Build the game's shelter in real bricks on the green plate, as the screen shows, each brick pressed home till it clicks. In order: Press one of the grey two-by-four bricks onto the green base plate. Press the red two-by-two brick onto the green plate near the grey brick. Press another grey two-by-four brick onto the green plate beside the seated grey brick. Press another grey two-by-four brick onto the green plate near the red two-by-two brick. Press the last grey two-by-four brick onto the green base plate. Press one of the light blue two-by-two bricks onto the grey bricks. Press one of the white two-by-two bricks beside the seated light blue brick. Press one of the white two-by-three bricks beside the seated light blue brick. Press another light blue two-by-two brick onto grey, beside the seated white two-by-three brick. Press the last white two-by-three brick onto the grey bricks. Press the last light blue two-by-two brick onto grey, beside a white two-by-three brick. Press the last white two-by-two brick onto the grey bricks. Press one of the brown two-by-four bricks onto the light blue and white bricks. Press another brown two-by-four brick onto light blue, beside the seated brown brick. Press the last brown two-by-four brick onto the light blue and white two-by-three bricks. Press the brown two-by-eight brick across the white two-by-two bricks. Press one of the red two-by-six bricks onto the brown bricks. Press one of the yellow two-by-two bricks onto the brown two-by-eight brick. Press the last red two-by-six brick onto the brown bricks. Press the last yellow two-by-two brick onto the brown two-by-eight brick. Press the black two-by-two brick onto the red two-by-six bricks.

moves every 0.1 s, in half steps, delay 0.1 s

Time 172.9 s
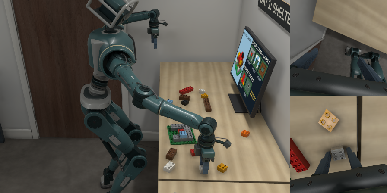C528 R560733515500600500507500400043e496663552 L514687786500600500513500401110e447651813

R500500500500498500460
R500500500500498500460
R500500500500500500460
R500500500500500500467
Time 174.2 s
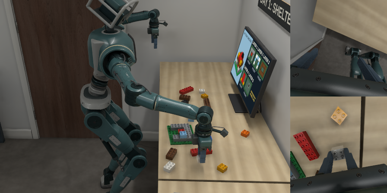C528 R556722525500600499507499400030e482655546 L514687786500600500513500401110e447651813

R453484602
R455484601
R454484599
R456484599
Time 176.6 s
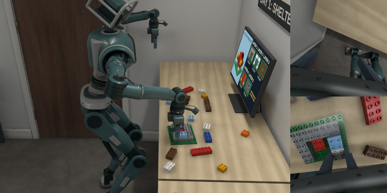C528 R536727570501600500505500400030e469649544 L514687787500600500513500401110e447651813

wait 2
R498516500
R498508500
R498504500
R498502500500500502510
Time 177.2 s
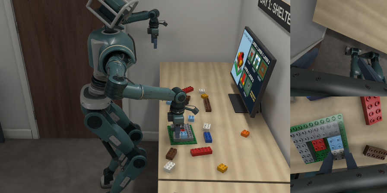C528 R536727570501600500505500400030e469649544 L514687786500600500513500401110e447652813

R498500500500500502508
hold
hold
R500496500
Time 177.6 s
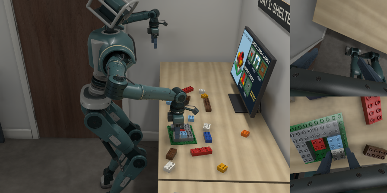C528 R536727570500600500505500400038e469649544 L514687786500600500513500401110e447652813

R500474498
R497450490500502500500
R490454461500508500500
R482474429500518502521
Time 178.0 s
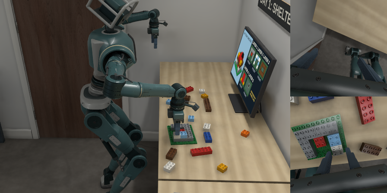C528 R535720568500600500504500400038e467647544 L514687786500600500513500401110e447652813

R478490410500526500500
R476500406500532500500e466486504
R476506404500534500500e472492503
R478506404500534500500e480496502
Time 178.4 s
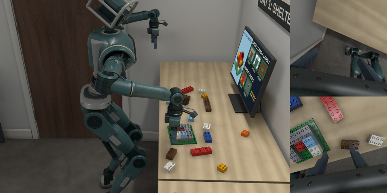C528 R530719546500600500480500402059e458643545 L514687786500600500513500401110e447652813

R478506404500534500500
R478508408500534500500
R479512416500534500500
R482516426498532500500
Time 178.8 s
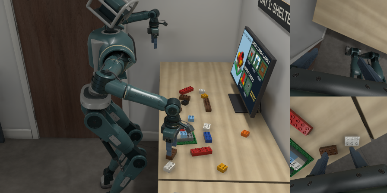C528 R526720528500600501459500409059e456642545 L514687786500600500513500401110e447651813

R488522449498528500500
R493524471500522500500
R497516488
hold
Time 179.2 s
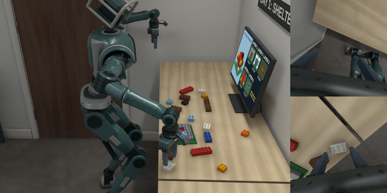C528 R524724519500600501442500418059e458643545 L514687786500600500513500401110e447651813

R500500500498500500500
hold
hold
R500516502
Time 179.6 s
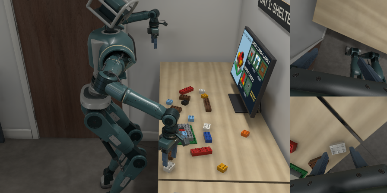C528 R524725518500600500442500418059e458643545 L514687786500600500513500401110e447651813

R500532504
R500538502
R500534500
R500524500
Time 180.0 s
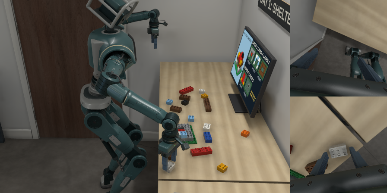C528 R523731519500600500442500418059e460644545 L514687786500600500513500401110e447651813

R500512502
hold
R500500500
R500500500500500500460
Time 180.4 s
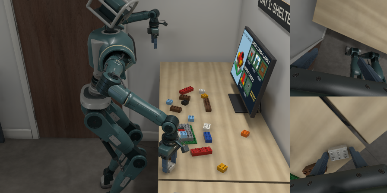C528 R524733519500600500442500418059e461645544 L514687786500600500513500401110e447651813

R500500500500500500460
R500500500500500500460
R500500500500500500460
R500500500500500500490
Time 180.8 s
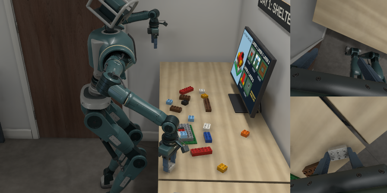C528 R524733519500600500442500418047e461645544 L514687786500600500513500401110e447651813

R500500500500500500490
R500496500500500500490
R502472504
R507450511500498500500
R520448540500490500500e484498502
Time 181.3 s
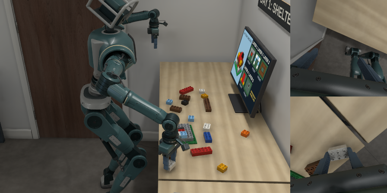C528 R524729520500600500442500418046e460644545 L514687786500600500513500401110e447651813

R538458570500482500500
R548470589500474500500
R550480595500470502500
R553484597502466500500
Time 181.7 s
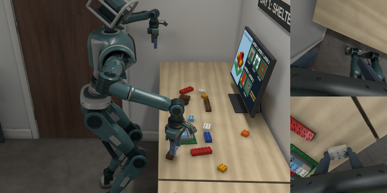C528 R532721535500600499455499410046e460644545 L514687786500600500513500401110e447652813

R553484597502466500500
R550482595500466500500
R550484595500466500500
R550488591500466500500
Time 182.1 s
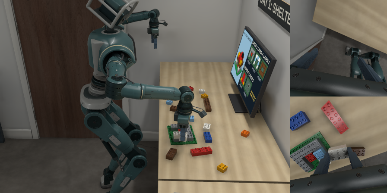C528 R544717559500600500483500401046e472650544 L514687786500600500513500401110e447652813

R545496582500466500500
R530508559502472500500
R518516536502478500500
R508514517500488500500
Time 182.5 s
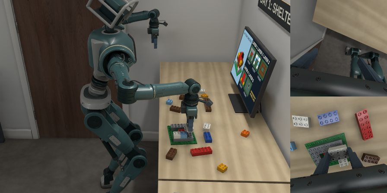C528 R551718572500600500504500400046e481655546 L514687786500600500513500401110e447652813

hold
R500502500
hold
R500502498
R500516498
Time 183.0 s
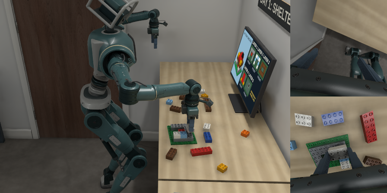C528 R552719573500600500506500400046e482656546 L514687786500600500513500401110e447652813

R500528498
R500530500
R498522500
R498516500
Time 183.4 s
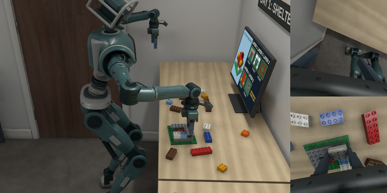C528 R552724573500600500506500400046e482656546 L514687786500600500513500401110e447652813

R498514498
R500516500
R502518500
R502524500
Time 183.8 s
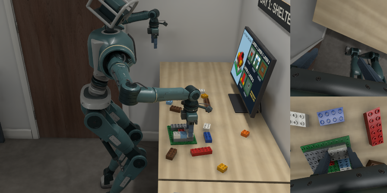C528 R551726572500600500506500400046e483657546 L514687786500600500513500401110e447651813

R502528500
R500524500
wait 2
R500516500
R500508500
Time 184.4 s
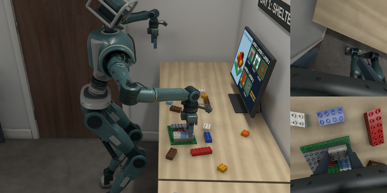C528 R551727572500600500506500400046e483657546 L514687787500600500513500401110e447651813

R502504500
R502502500500500502510
R500500500500500502508
hold
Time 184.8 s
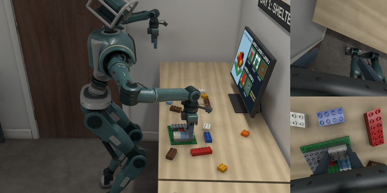C528 R552727572500600500506500400054e483657546 L514687786500600500513500401110e447652813

hold
R500496500
R500474504
R503450510500498500500
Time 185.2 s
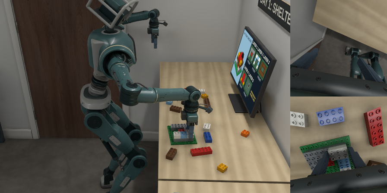C528 R551726572499600500506500400054e483657546 L514687786500600500513500401110e447652813

R508454535500482500500
R511474563500464500489
R515492579500448500500
R517500583500438500500e550516517
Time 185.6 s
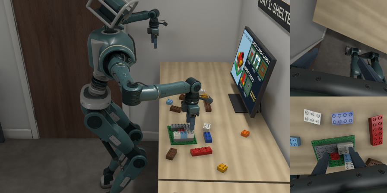C528 R553718580500600500519500402054e486658547 L514687786500600500513500401110e447652813

R517506585500432500500
R517506585500432500500
R515508583500432500500
R515510581500432500500
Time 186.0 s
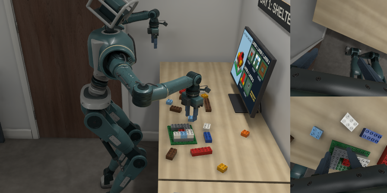C528 R557719600500600500568500427043e500663553 L514687786500600500513500401110e447652813

R514514571500432500500
R512518559500434500500
R508520539500442500500
R504520522500456500500
